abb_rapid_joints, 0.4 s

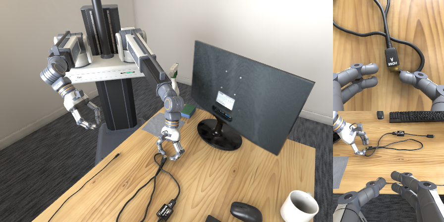R joints -2 92 52 35 -62 36, 637 -25 195, 47 52 -71, 74 -67 0, 9, tips 0 -13 146, 12 12 147, -12 12 147. L joints 12 79 189 16 -63 22, 716 255 11, 33 -18 -93, -74 -66 -14, 32, tips 0 26 129, 12 -24 130, -12 -24 130. Torso joints 596. Camera 1268 141 680, -79 16 -59, 20 98 -1
T_ROB_R: MoveAbsJ [-2.2,91.8,52.3,34.5,-62.2,36.0], vmax, fine, tool0;
T_ROB_R: g_MoveTo 8.5;
T_ROB_R: Set_thumb [0.0,-13.4,145.5];
T_ROB_R: Set_index [11.5,12.2,146.7];
T_ROB_R: Set_middle [-11.5,12.2,146.7];
T_ROB_L: MoveAbsJ [12.5,78.8,189.3,16.2,-62.5,22.2], vmax, fine, tool0;
T_ROB_L: g_MoveTo 32.4;
T_ROB_L: Set_thumb [0.0,25.6,129.3];
T_ROB_L: Set_index [11.5,-23.6,130.5];
T_ROB_L: Set_middle [-11.5,-24.4,130.5];
Set_torso [596.0];

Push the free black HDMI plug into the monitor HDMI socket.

T_ROB_R: g_MoveTo 8.7;
T_ROB_R: Set_thumb [0.0,-13.3,145.6];
T_ROB_R: Set_index [11.5,13.0,146.7];
T_ROB_R: Set_middle [-11.5,13.0,146.7];
T_ROB_L: MoveAbsJ [8.4,81.1,241.9,3.0,-77.2,30.8], vmax, fine, tool0;
T_ROB_L: Set_thumb [0.0,25.1,129.3];
T_ROB_L: Set_index [11.5,-22.9,130.5];
T_ROB_L: Set_middle [-11.5,-24.1,130.4];
